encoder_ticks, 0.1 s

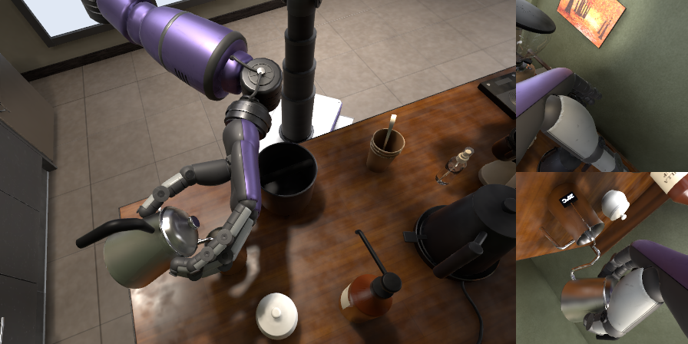R joints 92 -1 -100 81 11 -77 -12, 970 88 237, 85 -52 3, 49 78 -40, 89, tips 27 28 218, 37 144 219, 8 143 220, -22 137 213, -48 151 191. L joints 10 96 30 144 55 -99 160, 612 605 516, 92 -10 -37, -6 -99 14, 168, tips 26 19 216, 37 -182 218, 7 -183 219, -22 -184 213, -49 -181 180. Torso joints 471. Camera 1045 343 721, -45 -28 -85, -41 91 -8
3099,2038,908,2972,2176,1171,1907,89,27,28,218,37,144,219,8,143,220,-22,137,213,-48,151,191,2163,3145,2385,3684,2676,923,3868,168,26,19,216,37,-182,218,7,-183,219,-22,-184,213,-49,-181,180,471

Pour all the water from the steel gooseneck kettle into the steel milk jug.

3097,2036,906,2973,2164,1165,1907,75,26,55,214,36,127,218,8,132,218,-22,137,213,-48,151,191,2164,3145,2386,3685,2676,921,3868,168,26,19,216,37,-182,218,7,-183,219,-22,-184,213,-49,-181,180,470
